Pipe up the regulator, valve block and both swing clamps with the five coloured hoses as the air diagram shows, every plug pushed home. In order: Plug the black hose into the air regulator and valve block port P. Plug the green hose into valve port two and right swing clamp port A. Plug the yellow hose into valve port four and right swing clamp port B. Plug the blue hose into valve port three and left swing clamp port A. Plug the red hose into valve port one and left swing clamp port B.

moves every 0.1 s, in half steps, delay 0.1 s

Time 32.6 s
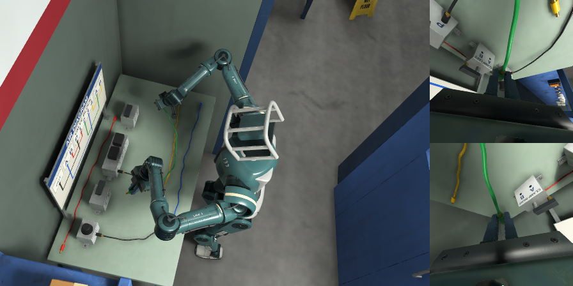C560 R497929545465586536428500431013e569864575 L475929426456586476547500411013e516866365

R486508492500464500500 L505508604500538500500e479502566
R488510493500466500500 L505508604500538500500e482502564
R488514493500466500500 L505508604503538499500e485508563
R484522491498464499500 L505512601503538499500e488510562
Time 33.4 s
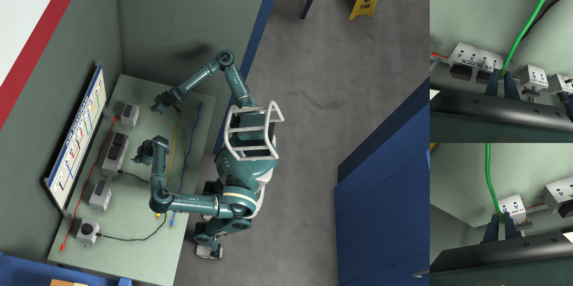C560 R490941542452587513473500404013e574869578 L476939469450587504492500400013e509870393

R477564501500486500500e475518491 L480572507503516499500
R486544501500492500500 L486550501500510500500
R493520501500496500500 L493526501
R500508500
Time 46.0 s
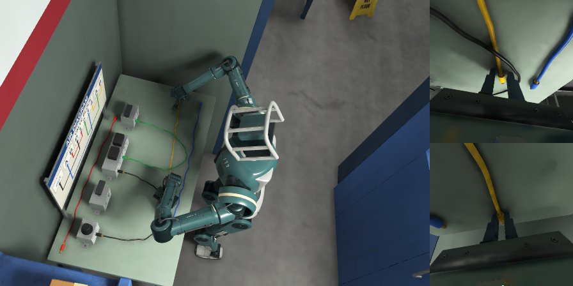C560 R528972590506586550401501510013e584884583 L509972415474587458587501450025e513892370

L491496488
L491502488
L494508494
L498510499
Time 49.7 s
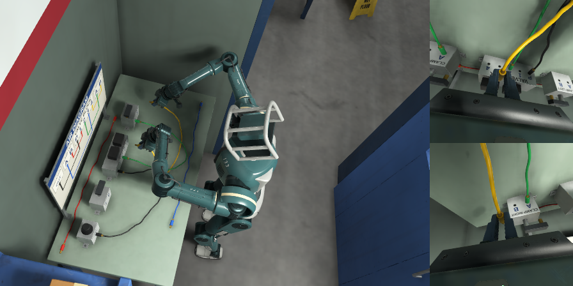C560 R490945553452587512477501403013e580875582 L479945491451587508485501401013e510877412

R487548502499492502500 L487542502502506501500e499524502
R495524502 L494522499e500512500
hold
hold
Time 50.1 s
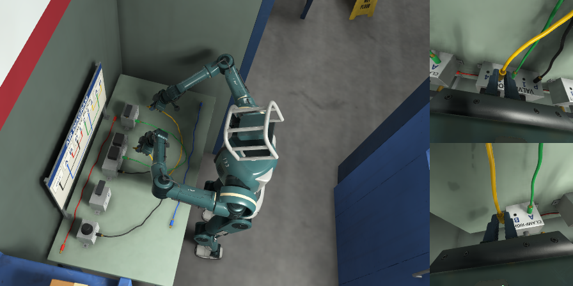C560 R487954554451587509483500402013e577879581 L476953491451587511481502402013e509883413

hold
R492510491 L497510510
R483524481 L490522522
R475536475 L486536533
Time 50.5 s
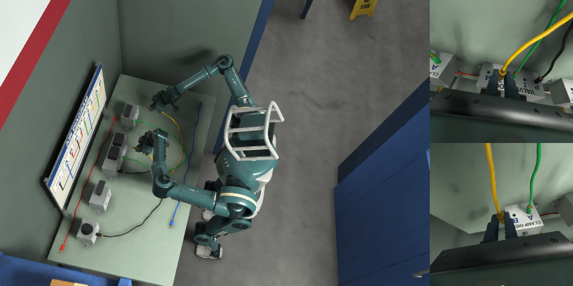C560 R486955552451587509482500402013e576879580 L476954493451587511482502402013e510883413

R472540473 L484542537
R475536475 L486536533500500500500
R481524480 L489524524
R484512491e481502489 L488512514
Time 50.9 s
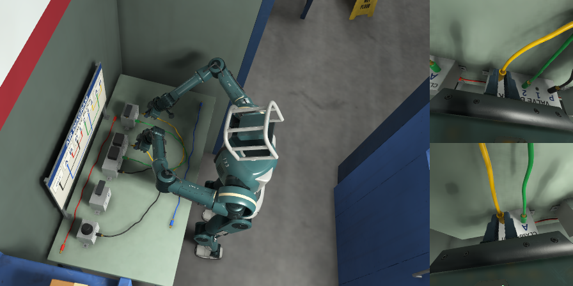C560 R481963547451587509482500402013e567882576 L473962500452587510482502402013e513890422

R484504500e486498492 L484504507
R482500504e490498494 L482500504
R483498502e489496491 L485498503
R485498503 L485498503
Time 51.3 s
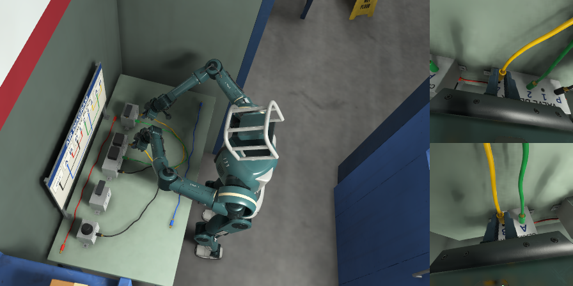C560 R477964547451587509483500402013e563882574 L469963501452587511482502402013e514892425

R485498503 L485498503
R485500503 L485498503
R485500503 L485500503
hold
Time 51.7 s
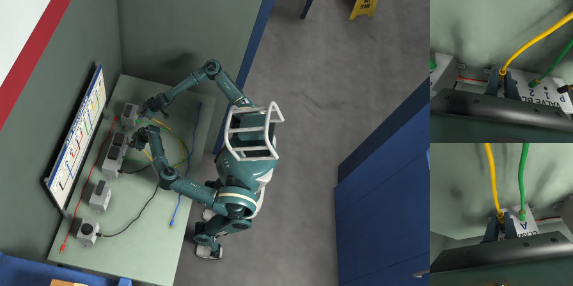C560 R474964547452587509482500402013e561882572 L467963502452587510482502402013e515893427

L487500502
hold
hold
hold
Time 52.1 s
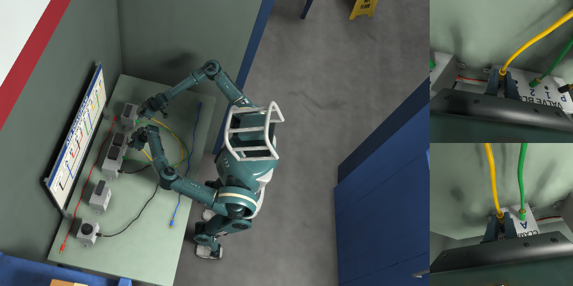C560 R474964547452587509482500402013e560882572 L466963502452587510482502402013e515894427

R482502504 L482500504
R472502505 L472500505
R465502505501498503500 L464500507
R458502506 L456500509
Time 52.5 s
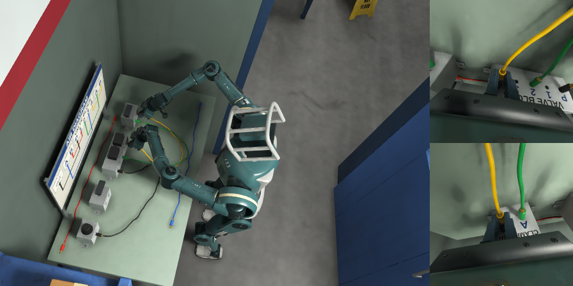C560 R473964547453588509482500402013e559882571 L466963502454588510482501402013e516894429

R457502508 L453500510
R457502508 L457500508
L456500509
R459502507 L458500509
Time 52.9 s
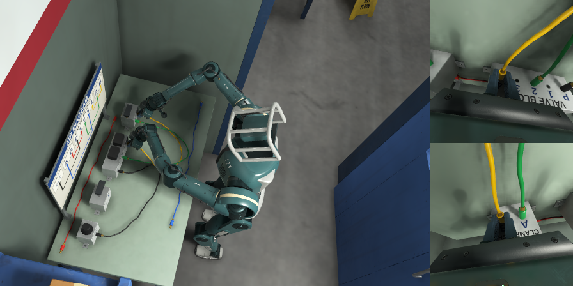C560 R472964548454588509483501402013e558883570 L465963502454589509482501402013e517896431

R470502504 L471500507e496488495
R485502503 L485500503
R496502500 L495500502
R504500498 L503500499
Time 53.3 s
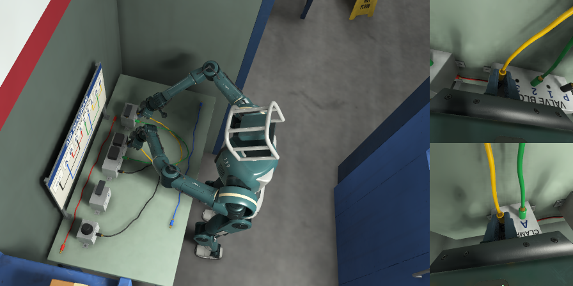C560 R472964548452587509483501401013e559882571 L465963502453588510482501402013e516894430

R504500498 L505500498
hold
hold
R504500498500500500519 L504500500500500500519
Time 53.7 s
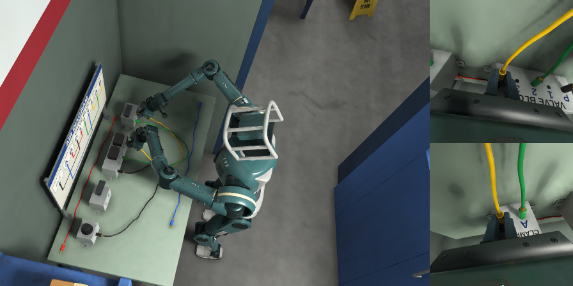C560 R472964548451587509483500401013e560882572 L465963502451587511482502402013e515893428

hold
hold
hold
R502498501 L499498497
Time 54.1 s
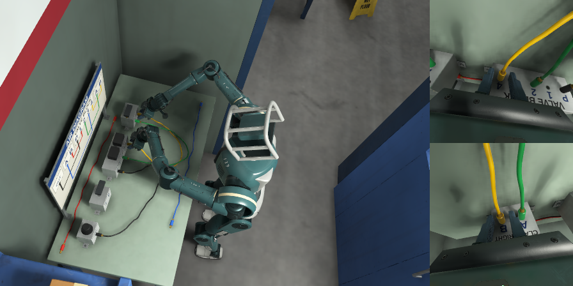C560 R473964547451587509483500401032e560882572 L466963502451587511482502402032e515893428

R510482499 L506486497
R522464498500502500500 L516470495500500500507
R540450502500508500500 L530454487500496500500
R554446510500518500500 L540446474498492499500
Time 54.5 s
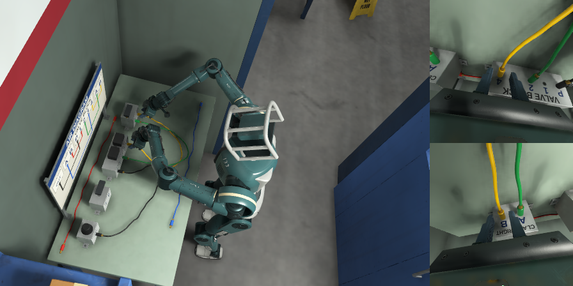C560 R476958547451587509482500402032e563880574 L468959501451587511482502402039e514891426

R560462520500526500500 L543458448498482499500e483456453
R559482526500534500500 L542478425500474500500e482466446
R557492530500536500500 L542490414500470500500e485476445
R557494530500536500500 L541494411498468499500
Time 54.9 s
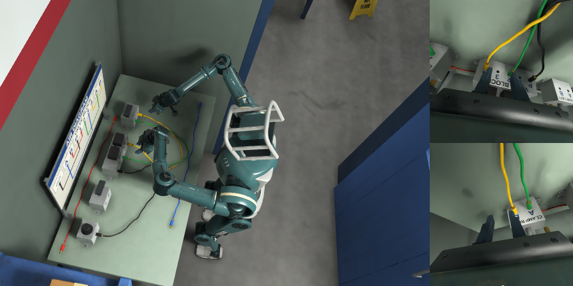C560 R489951552454587520461500408032e573877579 L477951489450587503497502400039e510882416

R558494531500536500500 L541494411498468499500
R557494530500536500500e531496511 L542494414498468499500
R559496529500536500500e531494511 L543498412498466499500
R559498529500536500500e530502508 L545500413498468499500
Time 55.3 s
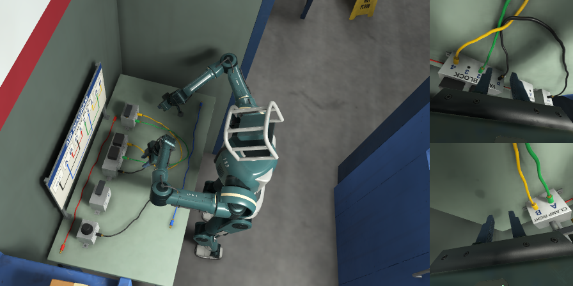C560 R502950558461586531437500422032e581878582 L486949469451587491520501402039e508879403

R564502529501536498500 L545502413498468499500
R562502528501536498500 L545502413498468499500
R563502527500536500500 L547502414498468499500e503496451
R565506528498536499500 L550508416498468499500e503496454
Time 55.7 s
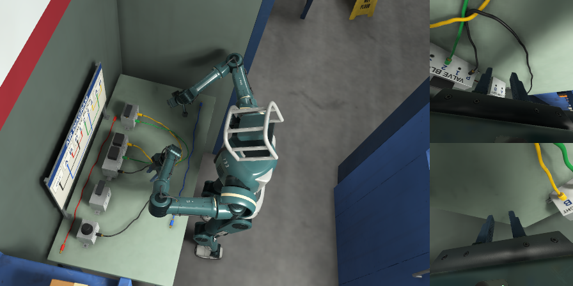C560 R516950564471586541418500443032e588879584 L496949450455587479543501410039e508879391

R568508527498536499500 L549508417500470500500e506504448
R568510527500536500500 L549510417500470500500
R569510525501536498500 L550512416500470500500
R569510525501536498500 L551512418500470500500
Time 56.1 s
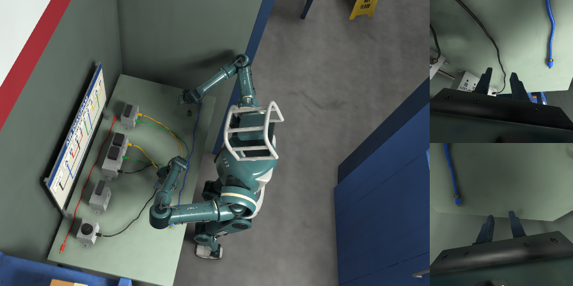C560 R531951570484587547405500467032e598881586 L506951432461587470563501422039e509879380

R569512525500536500500 L552514421498470499500
R570514523500536500500 L552512421498472499500
R567514524500536500500 L547512425501474498500e524508442
R562512521500532500500 L543512432501474498500e524504449
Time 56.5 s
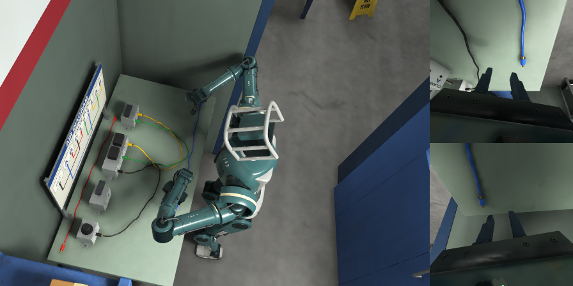C560 R547954576497587550400500495032e608884586 L518954414468587462578501438039e513883367

R548508516499524497500 L533508450500480500500
R534506513499518497500 L524504465500488500500
R517504507500510500500 L513502482500494500500
L503502495
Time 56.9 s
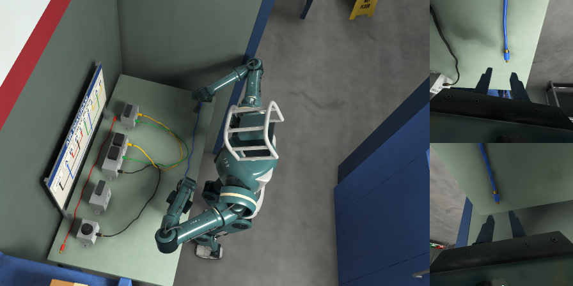C560 R556956579507587549401501512032e615885585 L524955404474587459586501448039e518884357

hold
hold
hold
hold
R501514498500502500500 L500514500
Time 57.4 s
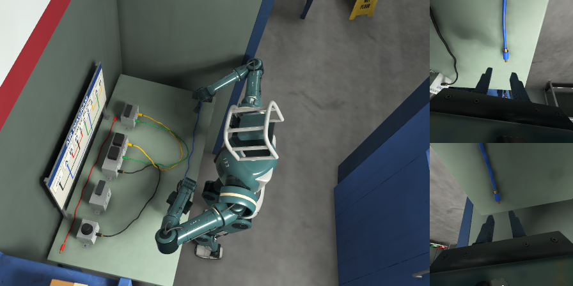C560 R556956579507587549401501512032e616885585 L524955403474587459586501449039e518884357

R501530498 L501530498500502500500
R503544499500504500500 L502546497500504500500
R504554498500506500500 L503554495500504500500
R503550495500506500500 L504550498500504500500
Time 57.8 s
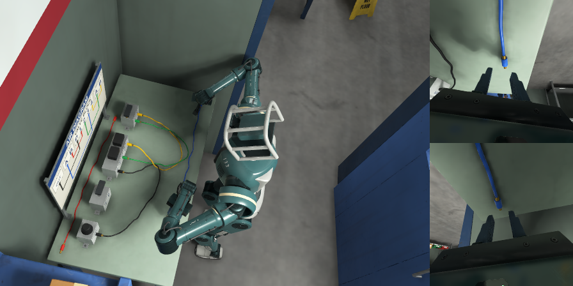C560 R557963579508587549401501515032e613885586 L524963403473587459585501447039e518888357

R502542497 L503542499
R501530498 L503530499500502500500
R500520500 L500520500
R500510500 L500510500
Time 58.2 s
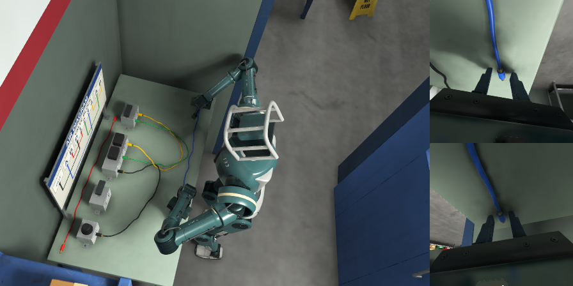C560 R557972578509587549401501517032e607886586 L525971403472587459584501446039e518894358

R500504500 L500504500
hold
R500504500500500500468 L500504500500500500461
hold
hold
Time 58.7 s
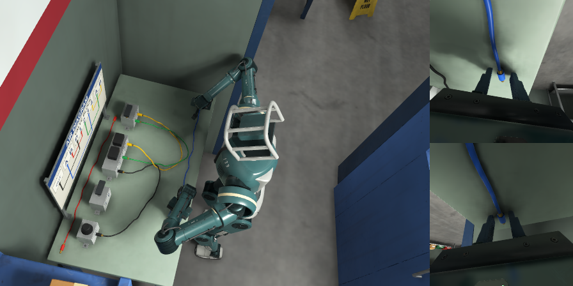C560 R557972578509586549401501517026e606886586 L525972403472587459584501445035e518894359

hold
hold
hold
hold
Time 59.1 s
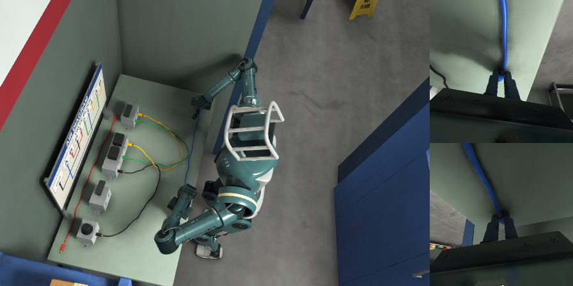C560 R558972578509587549401501517013e606886586 L525972403472587459584501445013e518895359

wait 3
R497484501 L498488499
R494462499498498499500 L496470500
R472440489500488500500 L483450502500506500500
R448432475500478500500 L466440504500512500500
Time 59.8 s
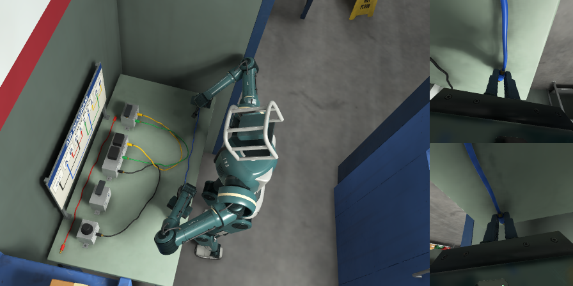C560 R556967577509587549401501515013e608886586 L524967403472587460583501445013e518893358

R430432465500472500500 L447438504498518499500
R423434461500468500500 L436440507498522499500
R421436460502466501500 L432440507500524500500
R421438460502468501500 L432440507500524500500e515454481
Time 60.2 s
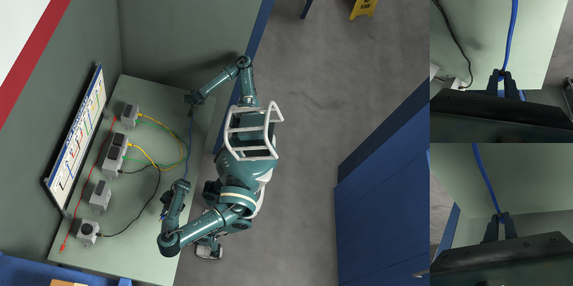C560 R540951570497587549400501493013e601883586 L512953404466587464574501433013e520883353

R421438460500468500500 L431440509500524500500e514456487
R422438458500466500500 L432440510500524500500e514464487
R422442451500464500500 L433440508500524500500e515472486
R423448445500464500500 L432442507500524500500e513472489
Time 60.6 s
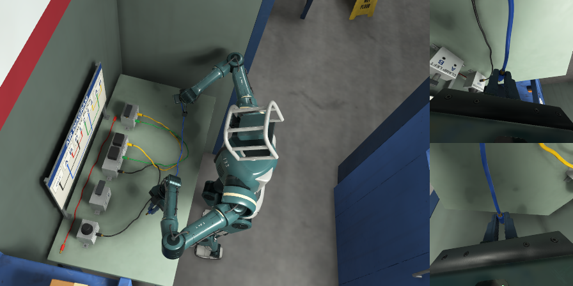C560 R523938561484587548405501467013e588878584 L497940406460587470561501421013e523874350

R428458436500464500500 L433450505498526499500e511476493
R432468429499464502500 L437458506500530500500
R439480422499464502500 L446472502500530500500
R445488414500464500500 L455486498500530500500
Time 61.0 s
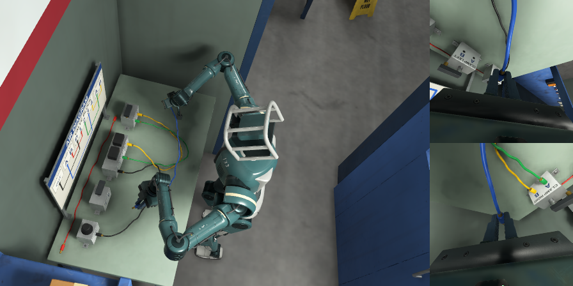C560 R507929546472587541418500443013e574872579 L482929407455587479543500410013e526869347

R449498407500462500500 L460498498500532500500
R452504402500462500500 L463504497502532501500
R453508400499464502500 L468508496502532501500
R454510398497464501500 L471512495500532500500
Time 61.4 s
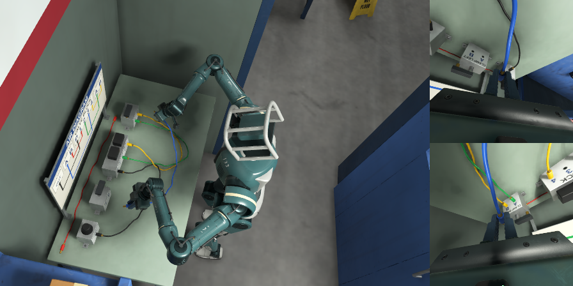C560 R496929525461586532438501422013e560870571 L474929407451587490521500402013e529870343

R456510399498462499500 L468520496500532500500e511504488
R457514402500462500500 L467528497500532500500e508508491
R458534416500464500500 L466544499500530500500
R457556434500466500500 L468560500502526501500
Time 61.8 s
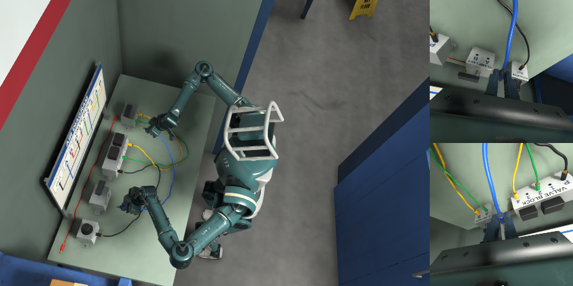C560 R486932503454587519462501408013e547871559 L466934406450587502496500400013e531872341

R461578464500472500500 L471570502502518501500
R469584489500480500500 L477568503500512500500
R478572502498486499500 L484554505500508500500
R486550504499492502500 L489536503502504501500
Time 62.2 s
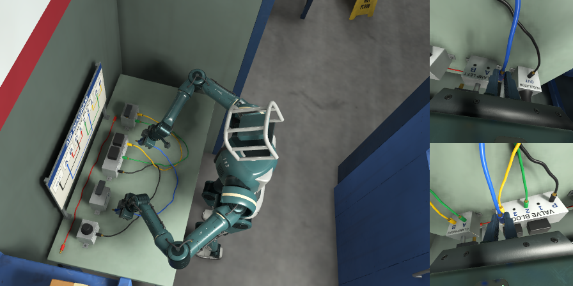C560 R478949496452587510480501402013e541879553 L461949407451587509483500401013e529878342

R495524504 L496518500502502501500
R499508502500500500500
L502498501
hold
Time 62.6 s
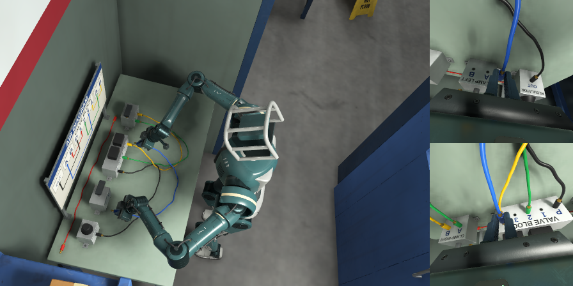C560 R477954497451587509483500402013e541883553 L460953407451586510482501402013e529881342

hold
hold
R493510492 L494510510e487494515
R484522484 L490524522e476502526
R474536476 L487536532
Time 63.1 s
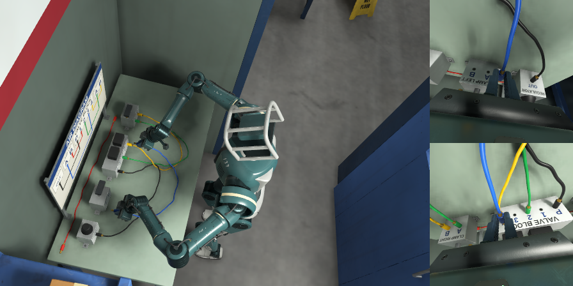C560 R476954496451587509483500402013e540883552 L459953408451586510482501402013e527880344

R471542470 L484542537
R475536475 L487536532
R482524483499498502500 L489524524
R486512492 L488512514
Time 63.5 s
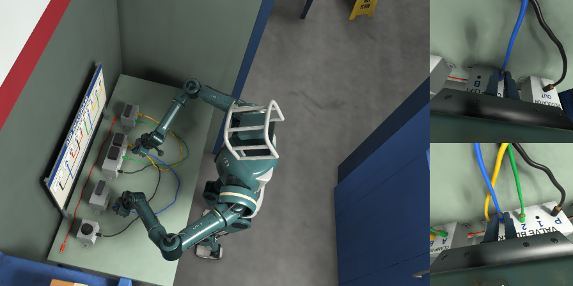C560 R470962490451587509483501402013e536888544 L456962415451587510482501402013e522884351

R484502500 L484502507
R483500502 L485498503
R485500503 L484498500
R485498503 L485500503
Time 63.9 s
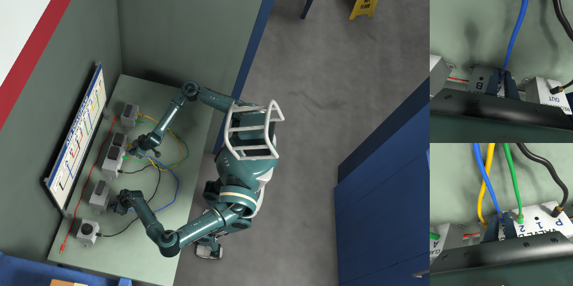C560 R467964490451587508483500401013e535889542 L453963417451586510482501402013e520885354

R485498503 L485500503499500502500
R485500503 L483500502
R482500504 L480500503
hold
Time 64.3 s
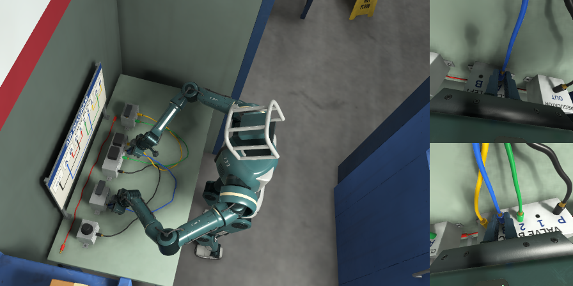C560 R465964490451587508483500401013e535889541 L451963418451586510482501402013e519885356

hold
R490500501
hold
R487500502501500503500 L487500502
R479500504 L477500503
R469500506 L468500505
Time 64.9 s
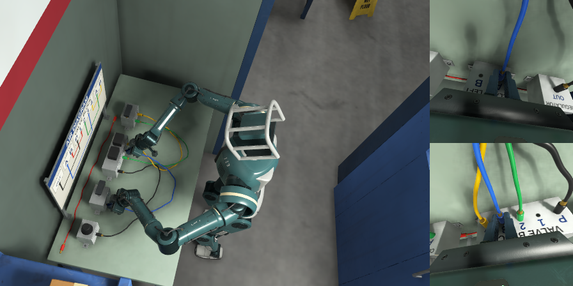C560 R464964490451587509483500401013e534890540 L450963418451587510482501402013e518885356

R462500506 L459500507
R454500508 L452500507
R454502508 L455500507
R455502507 L452500507
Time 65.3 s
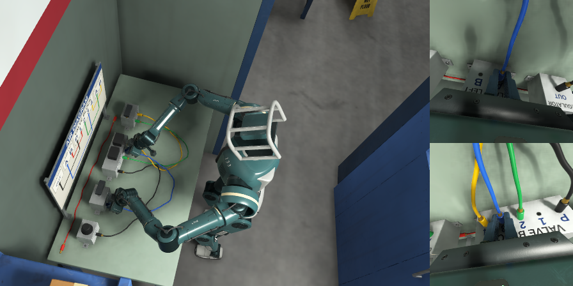C560 R462964490453588509483501401013e534890538 L449963418453588509482500402013e517886359

L449500508
R457502508 L452500507
R469502506 L465500505
R483502502 L479500504
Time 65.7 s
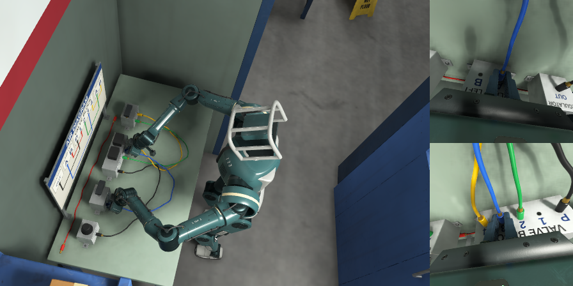C560 R462964490454588509483501401013e533890537 L449963418454589509482500402013e517886360

R495502502 L490500501
R503502499 L497500501
R504500500 L500498500
hold
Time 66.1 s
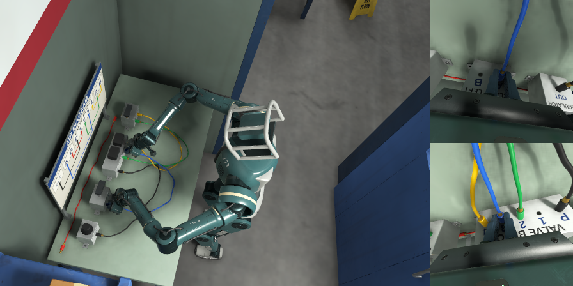C560 R462964490451587509483500401013e534890540 L449963418452587510482501402013e518886357

hold
hold
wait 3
L503496499
hold
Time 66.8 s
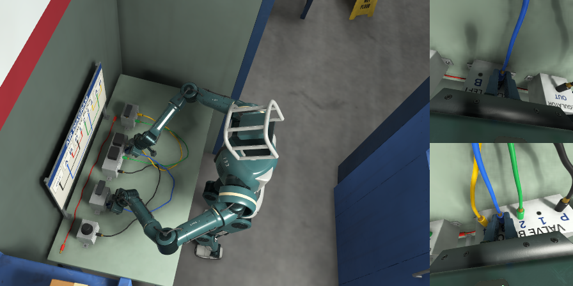C560 R462964490450586509483500401013e534890540 L449963418451587510482501402013e518886356

hold
R505502498501500498519 L503496499500500500519
hold
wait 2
R500500500
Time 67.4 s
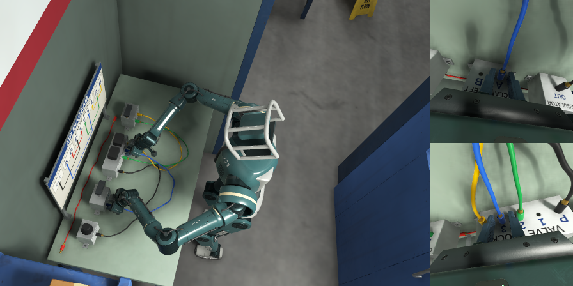C560 R463964490450586509484501401032e534890540 L449963418451587510482501402031e518886356

hold
R503496499 L505492498
R504490500 L514476499e507482488
R507484499 L524456490500496500504e514472476
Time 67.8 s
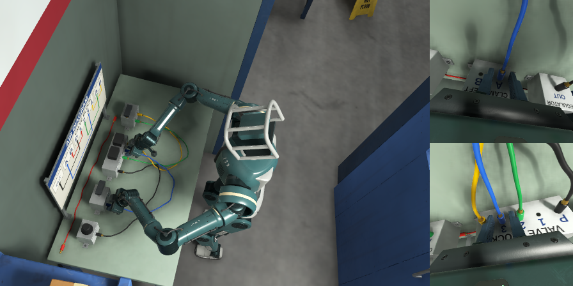C560 R463964490451587509483501401032e534889540 L449962418451587510482501402032e519886356

R513478498e500496504 L534440476501490498500e523468463
R517472498e503486511 L537440459502480497500
R520464497 L529452445503472495500
R525466500 L523468435504468493500
